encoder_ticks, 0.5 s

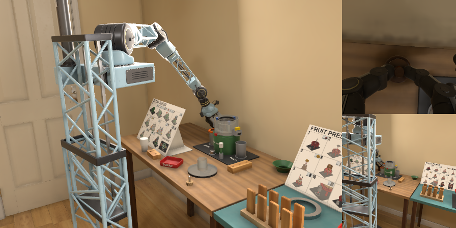R joints -34 85 -32 76 70 13 68, 873 138 77, 38 -14 -91, -21 -98 6, 12, tips 0 -19 176, 30 99 174, 0 16 178, -30 100 174. Torso joints 845. Camera -668 -1169 707, 64 73 -25, 74 -67 -5
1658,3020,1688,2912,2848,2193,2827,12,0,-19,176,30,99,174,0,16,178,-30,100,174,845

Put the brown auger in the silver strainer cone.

1659,2950,1695,2978,2839,2190,2799,0,0,-7,171,30,94,176,0,-2,170,-30,95,176,845
